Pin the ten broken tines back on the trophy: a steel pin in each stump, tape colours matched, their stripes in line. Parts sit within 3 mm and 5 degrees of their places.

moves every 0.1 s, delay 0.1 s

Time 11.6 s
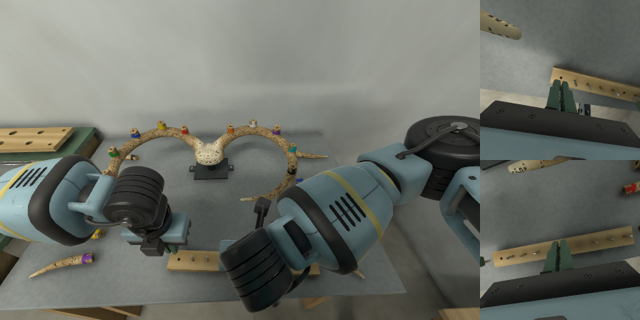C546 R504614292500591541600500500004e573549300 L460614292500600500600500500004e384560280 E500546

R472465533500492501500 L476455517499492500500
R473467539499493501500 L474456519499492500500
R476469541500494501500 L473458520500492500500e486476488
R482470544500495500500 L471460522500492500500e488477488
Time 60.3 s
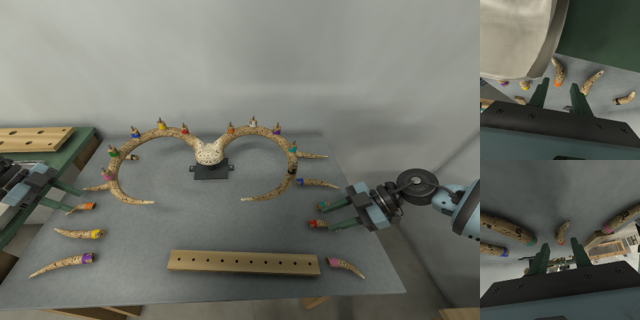C546 R558628314426567497504501400041e635563253 L378627328559581502497500600041e365562256 E500546

R487511499 L511513500
R496504500
L502502500500501500500
hold
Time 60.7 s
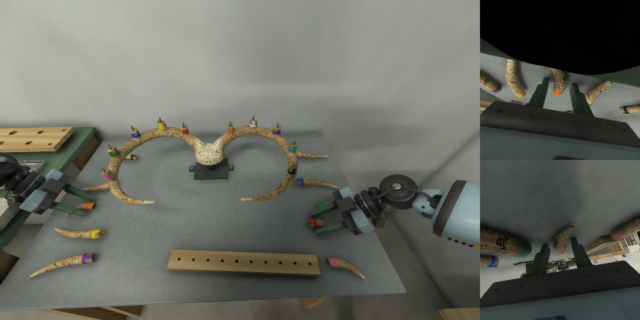C546 R553632314426567496505500400041e632566256 L382633328559581502496500600041e365564256 E500546

hold
R498502500501500500460 L501502501500500500460
hold
hold
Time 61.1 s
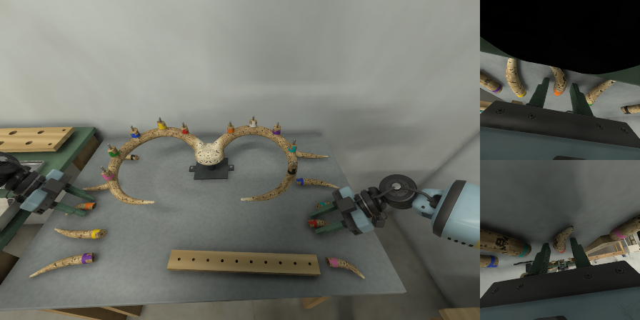C546 R552632313426567496506499400032e632566256 L382633328559581501497500600035e365564256 E500546

hold
hold
hold
R500497501 L500495501
R500488501e503491500 L500483501501500501500
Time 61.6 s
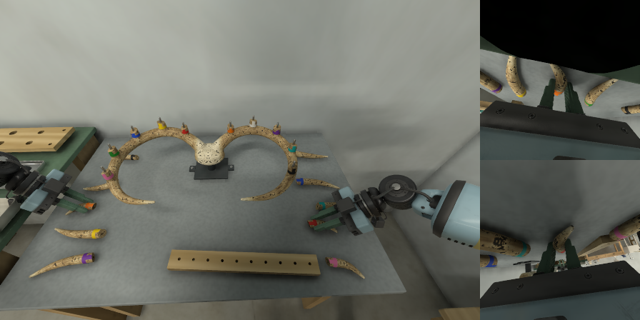C546 R552632313426567496505500400019e632566257 L382633328559581501497500600019e365564256 E500546

R500479501501499498500 L502470501503503504500
R502475500503497493500 L506462501506507509500
R504476500505496490500 L512459504509509512500
R505479501506495488500 L518457506510510513500
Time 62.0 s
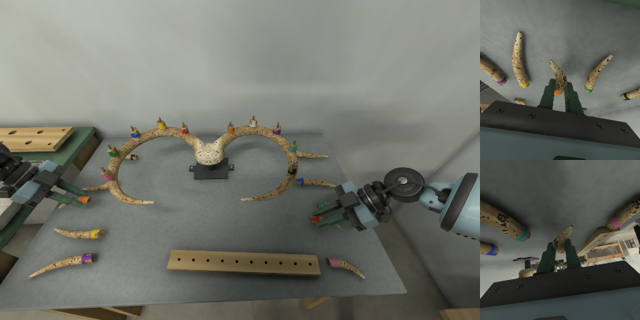C546 R552625313429570496507502400019e634561256 L384622329553585503502496600019e362558252 E500546

R505482501506494488500 L522457507509511513500e497481499
R505484502506494487500 L524458508509510514500
R506486503506495487500 L527460509509510514500
R506487503506495488500 L529462509509510513500
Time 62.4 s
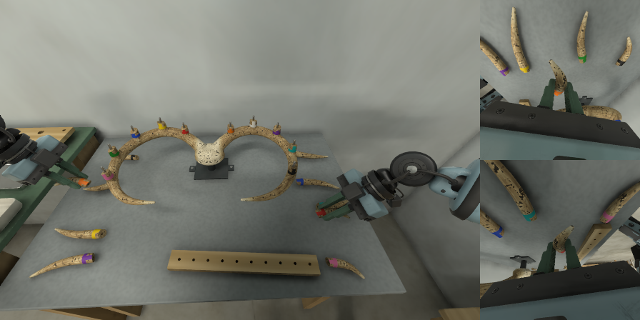C546 R555617314443582498516509402019e634555257 L393604332536593509519483597019e360551251 E500546

R506486503506494488500 L531464511510510513500
R507486504507494487500 L533466512510511513500
R507486504507494487500 L536471513509511513500
R507485504506495488500 L538475515509510513500
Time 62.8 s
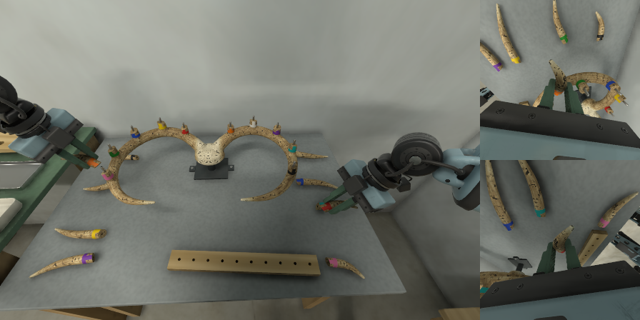C546 R557611316459591502527514405019e634551260 L406588337519596518538475589019e363547257 E500546

R508485504506495488500 L541481516510510514500e520489530
R508484504506494487500 L544485517510510514500
R508484504506494487500 L546490518510510513500
R508484505507495488500 L547494520510510513500
